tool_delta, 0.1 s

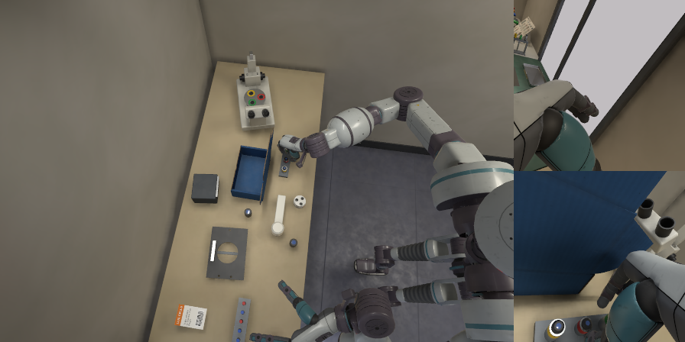R 118 1427 668, 0 100 -1, -71 0 70, 23, tips 22 28 153, 22 88 155, 9 54 93. L 19 940 -4, -77 47 44, 49 -1 87, 119, tips 21 14 152, 30 -130 154, 6 -130 154. Base. Camera 1518, -2 92 38, 100 2 0

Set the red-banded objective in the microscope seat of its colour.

R502501523t500500500i500500500m500500500 L500500500 B500500500
